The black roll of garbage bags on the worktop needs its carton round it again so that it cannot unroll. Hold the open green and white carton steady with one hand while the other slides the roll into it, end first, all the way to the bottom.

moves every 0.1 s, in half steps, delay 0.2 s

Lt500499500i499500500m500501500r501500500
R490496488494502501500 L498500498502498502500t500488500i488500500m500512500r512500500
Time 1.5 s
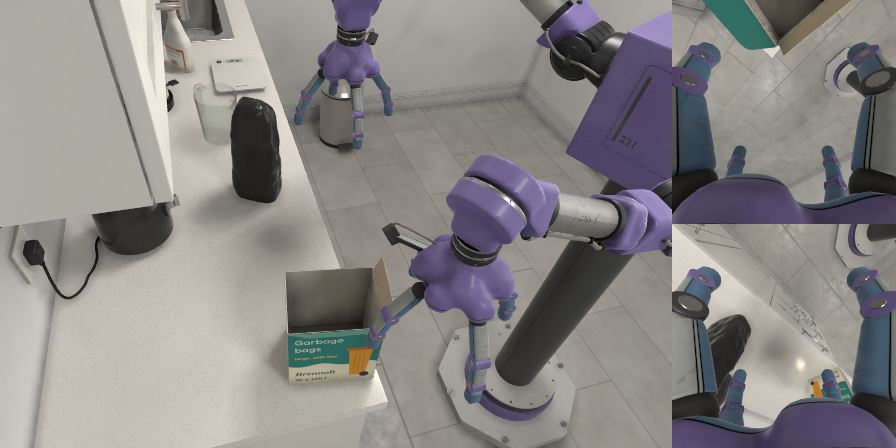C547 R514659487500600500525500403196t500390679i609500679m500609679r391500679 L549658344500600500475500597195t500610679i610500679m500390679r390500679

R474492472483504504500 L497498495505494505500i488500500m500512500r512500500
R455486451469508508500 L493498493511490506500t500489500i489500500m500511500r511500500
R437482430454512512500 L491498495515486508500t500494500i489500500m500511500r511500500
R425480418448516513500 L489498494517482510500t500495500i489500500m500511500r511500500
R422478414445516514500 L487500492517482510500t500495500i489500500m500511500r511500500
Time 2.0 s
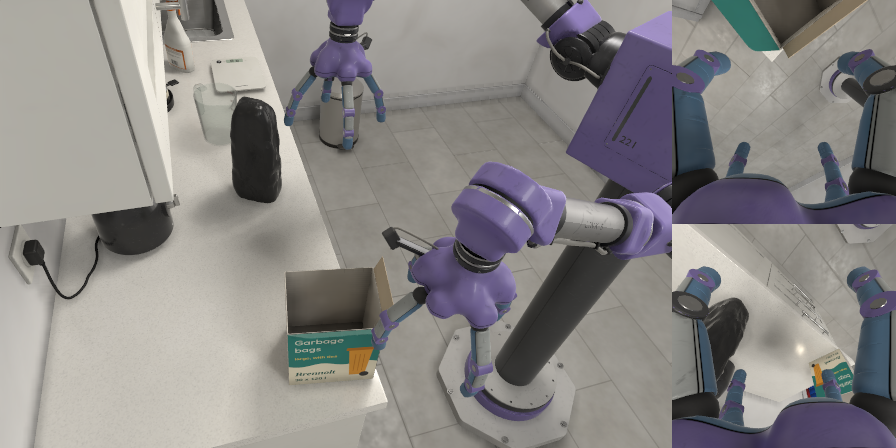C547 R507657478496599484521485403196t500390679i609500679m500609679r391500679 L548657344497600505470494595174t500597679i597500679m500403679r403500679

R423478416445518516500 L487498490519482511500t500494500i489500500m500511500r511500500
R429478421445520518500 L487496494519482511500t500493500i489500500m500511500r511500500
R434478428447522521500 L487498494519482509500t500492500i489500500m500511500r511500500
R437478432448522523500 L487500492519482509500t500491500i489500500m500511500r511500500
R444478441450524525500 L485500492519482511500t500491500i488500500m500512500r512500500
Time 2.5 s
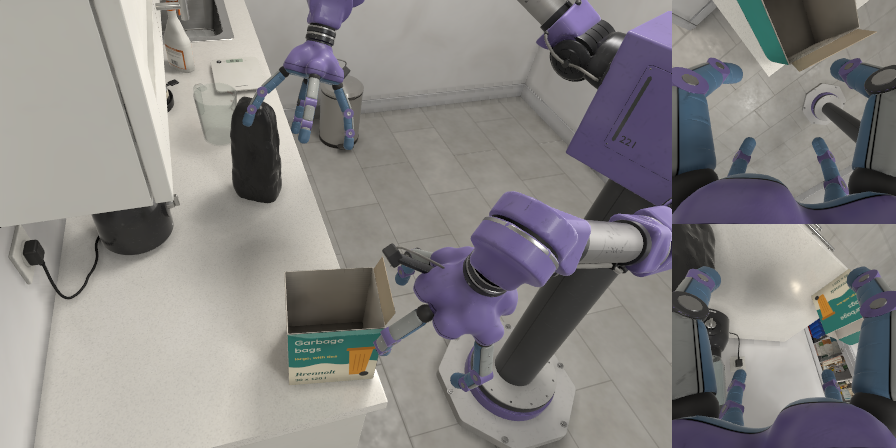C547 R487651455478579443511444418196t500390679i609500679m500609679r391500679 L544657343485597520456476587147t500587679i580500679m500420679r420500679

R452480453454528526500 L485500492519482511500t500491500i488500500m500512500r512500500
R460482466456530528500 L485500494517482509500t500491500i488500500m500512500r512500500
R467480477458530528500 L487500492517484509500t500491500i488500500m500512500r512500500
R476480486462528527500 L487500492517484507500t500489500i488500500m500512500r512500500
R484484498466526523500 L487500492515486506500t500488500i488500500m500512500r512500500
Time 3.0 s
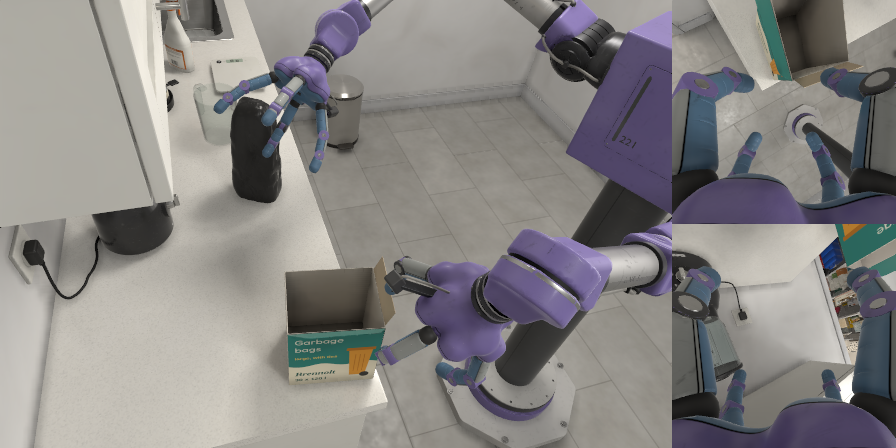C547 R473645442449544426510418444196t500390679i609500679m500609679r391500679 L540657341474591532445459573116t500573679i563500679m500437679r437500679

R489488508469526522500 L489500494515488506500t500488500i487500500m500513500r513500500
R491494523467526517500 L489500494515486506500t500488500i487500500m500513500r513500500
R495500536463526515500 L487500492515486506500t500487500i493500500m500507500r507500500
R495508546462526511500 L487500494515486506500t500487500i494500500m500506500r506500500
R493516549461526506500 L487500494515486506500t500487500
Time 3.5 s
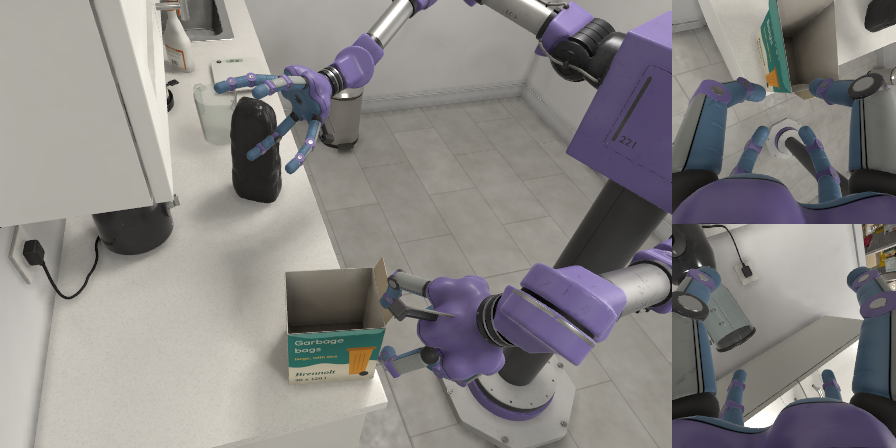C547 R468640443428514432516408465196t500390679i609500679m500609679r391500679 L536656340465585540440447560084t500557679i546500679m500454679r454500679

R493520548461524502500 L487502492515486506500t500498499i494500499m500506499r506500499
R491512547462528499500 L485500492517486507500t500495500i498500500m500502500r502500500
R489500549461534492500 L485500494519484509500t500496499i495500498m500505498r505500498
R487488547462538484500 L483500490519482509500t500499500i501500500m500499500r499500500
R486482544465538477500 L483500490519482507500t500499500
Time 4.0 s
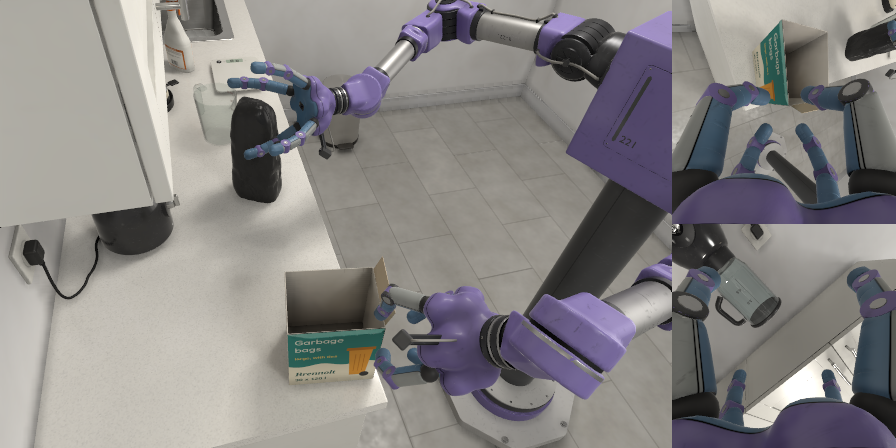C547 R465642458412489454514401497196t500390679i609500679m500609679r390500679 L532656338454575547436435541062t500543679i539500679m500461679r461500679

R488480543468536469500 L485498492517486507500
R490480541469532465500 L489502494514490504500t500498500
R491482537469530461500 L492500497508494503500t500499500
R493486533472528458500
R494492527472524456500
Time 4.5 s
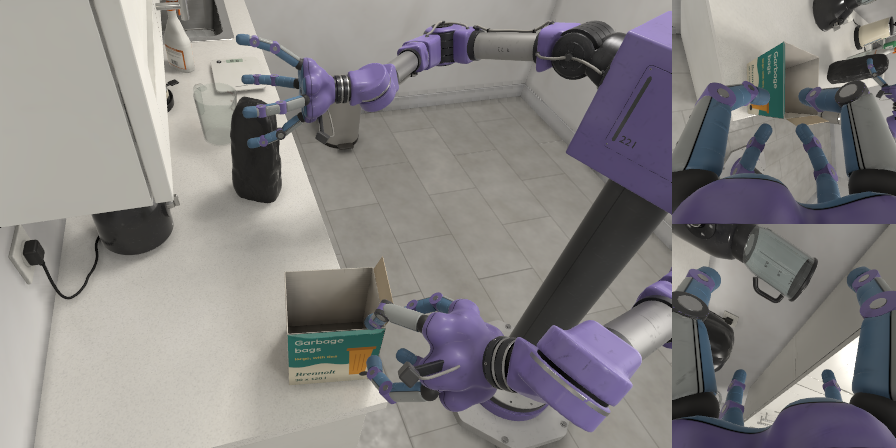C547 R462638471401504486492404526196t500390679i609500679m500609679r390500679 L528656336444565551435427523059t500540679i539500679m500461679r461500679

R497496524472520456500
R497498522472518454500
R495500521472518454500
R495502520473516452500
R495504520473514452500
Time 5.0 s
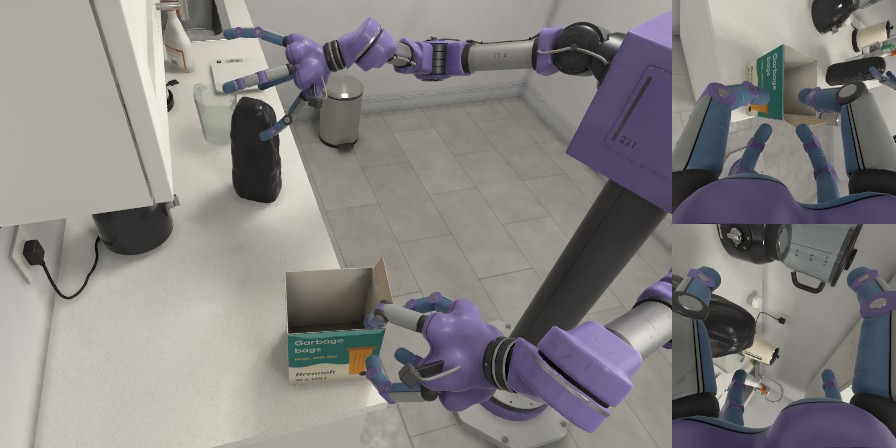C547 R461638477408539498466421551196t500390679i609500679m500609679r390500679 L528655336443565551436427522059t500540679i539500679m500461679r461500679

R497502520473514452500
R497504520475514450500
R497504518475512450500
R497506518475510450500
R499506518475510450500
